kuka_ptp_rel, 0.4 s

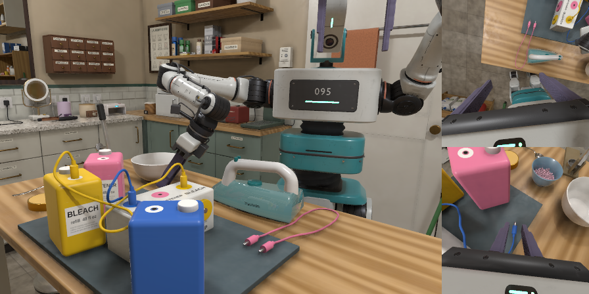R joints 107 51 -115 110 74 -102 -41, 450 -387 937, 7 -56 -83, -99 -12 0, 32. L joints 144 15 -95 68 138 -115 63, 366 72 1297, 0 0 -100, 0 -100 0, 128. Torso joints 345. Base. Camera 1211 70 1224, -91 -35 -21, -36 93 1

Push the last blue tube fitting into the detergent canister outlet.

R: PTP_REL {A1 -2.57, A2 0.05, A3 -0.91, A4 0.09, A5 -2.35, A6 2.09, A7 0.95}
